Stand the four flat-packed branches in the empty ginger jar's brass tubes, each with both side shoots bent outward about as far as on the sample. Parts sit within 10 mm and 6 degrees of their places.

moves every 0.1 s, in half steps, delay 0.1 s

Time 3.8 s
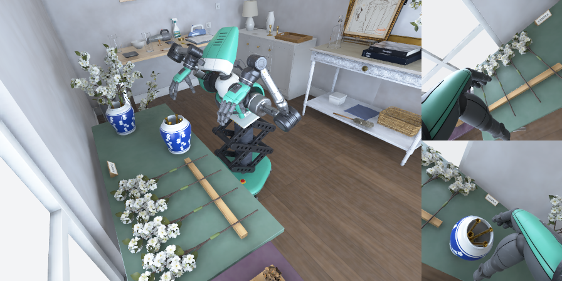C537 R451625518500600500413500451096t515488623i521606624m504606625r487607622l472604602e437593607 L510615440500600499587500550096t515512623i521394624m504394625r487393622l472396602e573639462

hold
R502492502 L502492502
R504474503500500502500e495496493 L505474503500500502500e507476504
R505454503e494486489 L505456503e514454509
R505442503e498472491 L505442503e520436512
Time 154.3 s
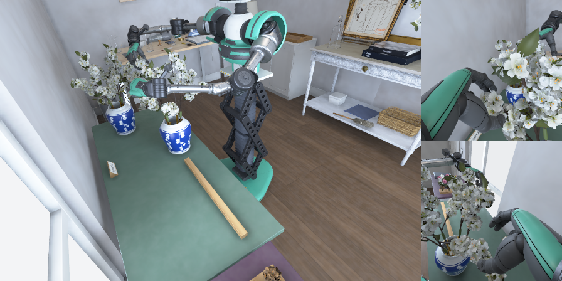C537 R398592549540586470472481406068t515505624i523588626m506588626r490540566l479539559e439563649 L413600475477572565585547478048t517487624i524426625m506421625r490460560l479460555e520591465

L478540469490484488500
L477544471490486488500
L479546473490486488500
L481548476490486488500
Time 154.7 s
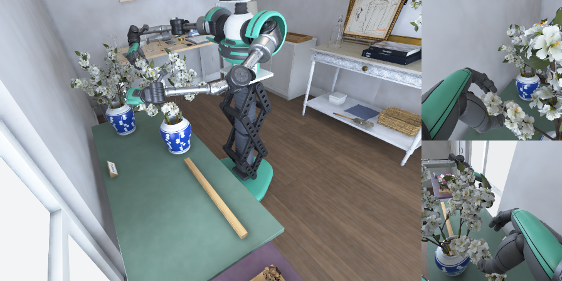C537 R398592549540587470472481406068t515505624i523588626m506588626r490540566l479539559e439563649 L408608467477577559591538485047t516486624i523428625m506421625r490459559l479459554e516589466

L482546478490488488500t499495500i500502500m500506499
L483544482490490488500t500494500
L484540487490492488500
L488534489492494490500t501494499i500502499
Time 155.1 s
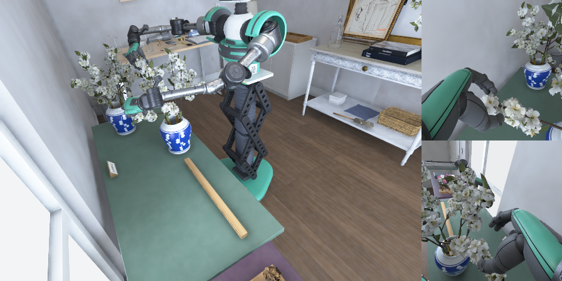C537 R398592549540587470472481406068t515505624i523588626m506588626r490540566l479539559e439563649 L405617462480583552595529490043t515484624i523431625m506422625r490459559l479459554e512586469

L493520494495496495500
hold
L500500500
hold
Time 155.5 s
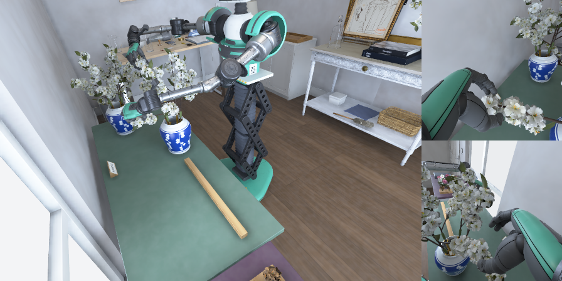C537 R398592549540586470472481406068t515505624i523588626m506588626r490540566l479539559e439563649 L403622461483586549597524492041t514483624i523432624m506422625r490459559l479459554e508583471

hold
L502492502
L503486505
L505484505
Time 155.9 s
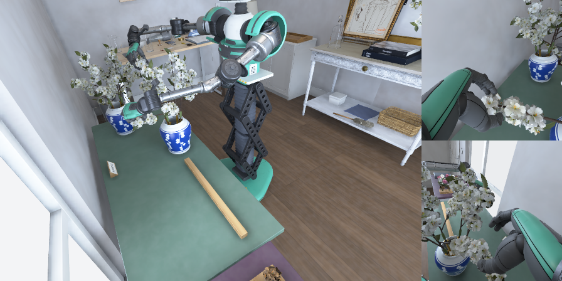C537 R398592549540586470472481406068t515505624i523588626m506588626r490540566l479539559e439563649 L404622461483586549597524492040t514483624i523432624m506423625r490459559l479459554e509584471

L505484505t501497500i500501501m500504500
L503488505
Lt500498500i500502500m500502500
Lt499500501i500500501m500501501r500501507l500502506
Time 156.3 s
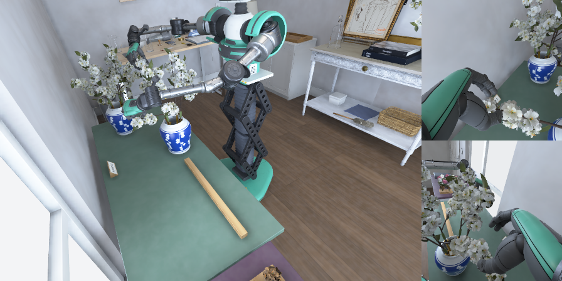C537 R398592549540586470472481406068t515505624i523588626m506588626r490540566l479539559e439563649 L404619462483586548597524492033t516478624i523433625m506428625r490459559l479459554e511585469

Lt499497501i500504501m500504501
Lt500497501
Lt500495500i500506500m500505500
Lt500494500i500507500m500506500
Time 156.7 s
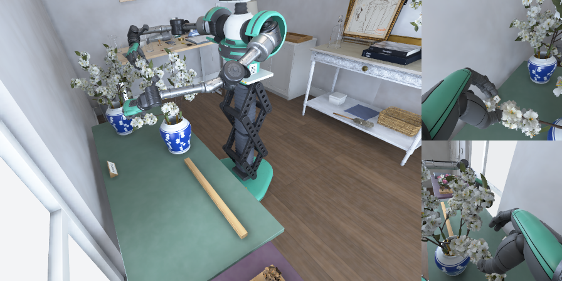C537 R398592549540586470472481406068t515505624i523588626m506588626r490540566l479539559e439563649 L404619462483586549597524492027t515476625i523436626m506432626r490460566l478461559e511585469

Lt500494500i500507500m500506500
L500500500t500495500i500507500m500506500
Lt500495500i500508499m500506500
Lt500495500m500506500
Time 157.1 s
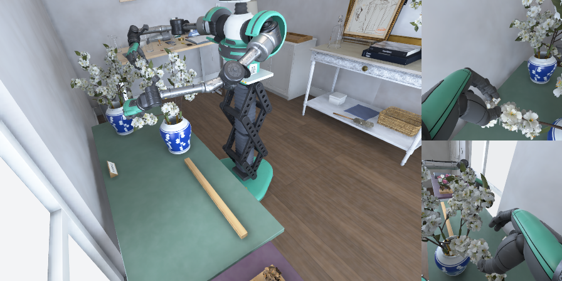C537 R398592549540586470472481406068t515505624i523588626m506588626r490540566l479539559e439563649 L404619462483586549597524492014t515470625i523443626m506438626r490460566l478461560e511585469

Lt500495500m500506500
Lt500495500m500506500
Lt500495500m500506500
Lt500494500m500504499
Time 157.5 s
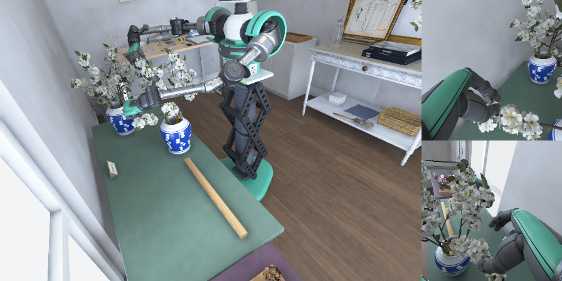C537 R398592549540586470472481406068t515505624i523588626m506588626r490540566l479539559e439563649 L404619462483586549597524492002t515464625i523449625m506445626r490460566l478461560e511585469

L502498500t500494500
Lt500496499i500502500m500503499
Lt500494498i499503499m500503499r500500497l501500498
Ll501500497
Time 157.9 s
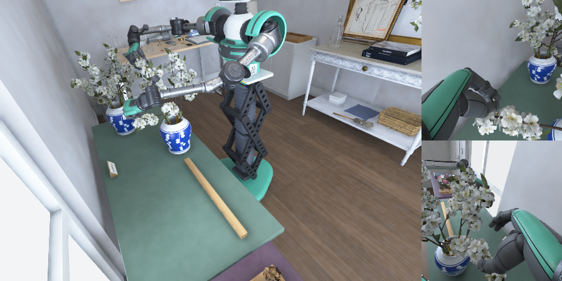C537 R398592549540586470472481406068t515505624i523588626m506588626r490540566l479539559e439563649 L404618462483586549597524492000t515459625i524449626m506449625r490460566l478461560e512585469

Lt500497499i500502499m500501499
Lt500496498i500502499m500502499r500499498l500499498
hold
Lt500496499m500501500
Lt500506501i501492502m500492502
Lt500523502i502476503m501474503r499500502l500500502
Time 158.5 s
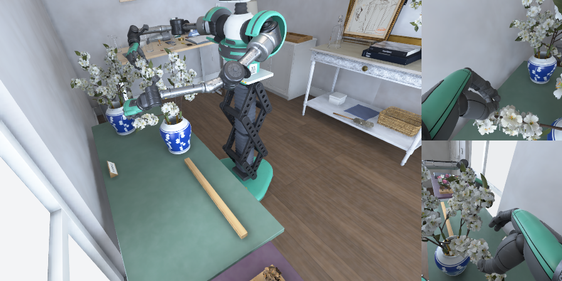C537 R398592549540586470472481406068t515505624i523588626m506588626r490540566l479539559e439563649 L404619462483586549597524492000t515459624i524450625m506450625r491459562l479460556e512585469

Lt501529501i501465501m501464500r500501503l500501503
Lt500530499i499474499m500472498
Lt500524498i498485498m499483498r500500502
Lt500518497i499492498m499494499
